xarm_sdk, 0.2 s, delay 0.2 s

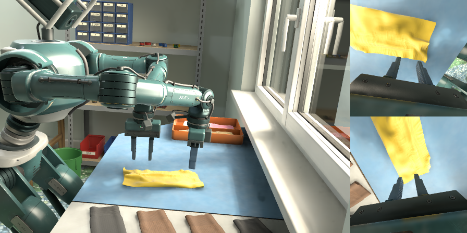R 524 -113 813, -5 1 -100, 1 100 1, 30. L 358 -66 801, 0 0 -100, -100 -6 0, 42. Base. Camera 512 -1102 1242, -5 96 -28, 100 7 6
right.set_servo_cartesian([523.9, -113.4, 813.1, 179.3, -2.6, 179.4])
right.set_gripper_position(234)
left.set_servo_cartesian([357.9, -65.5, 801.2, -179.8, -0.2, -86.3])
left.set_gripper_position(322)
base.move(0.0, 0.0, 0.0)

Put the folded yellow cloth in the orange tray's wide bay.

right.set_servo_cartesian([525.1, -118.9, 816.1, 179.6, -2.9, 177.6])
left.set_servo_cartesian([361.3, -65.1, 806.0, -179.9, -0.1, -86.2])
base.move(-0.1, 0.1, 0.0)
